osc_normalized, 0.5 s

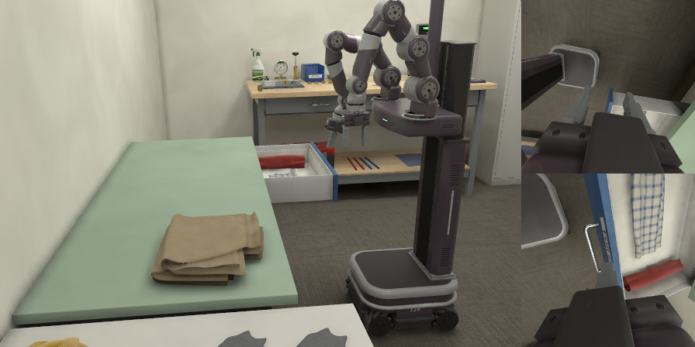R 319 -190 169, 31 0 -95, 95 0 31, 0. L 319 220 288, -2 0 -100, 100 -1 -2, 60. Base. Camera 816 1897 759, -7 -94 -32, -100 9 -2

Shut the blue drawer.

[-0.025, -0.003, -0.236, 0.009, -0.137, -0.013, 1.00, 0.000, 0.000, 0.000, 0.000, 0.000, 0.000, -0.28, 0.000, 0.000, 0.000]
